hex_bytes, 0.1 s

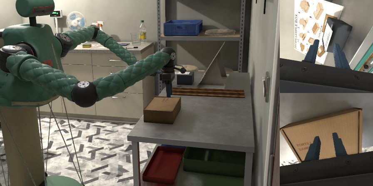R 139 533 1717, 3 100 -1, -28 0 -96, 30. L 172 571 2426, 95 13 -28, -13 99 0, 35. Base. Camera 666, -1 29 96, 100 4 0

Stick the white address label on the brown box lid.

800800800800800800BA5800800800800800800AEA800800800
